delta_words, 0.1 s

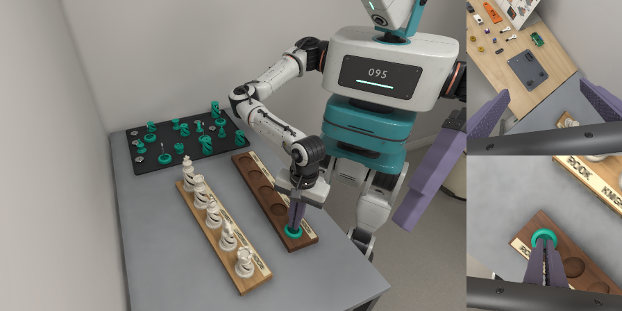R 165 648 509, 0 100 0, -85 0 53, 5. L 257 286 199, -42 82 -38, -91 -40 14, 128. Camera 1506, -1 62 79, 100 1 0

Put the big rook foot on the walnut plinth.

R down 1 tipaway 0 open 37 L right 0
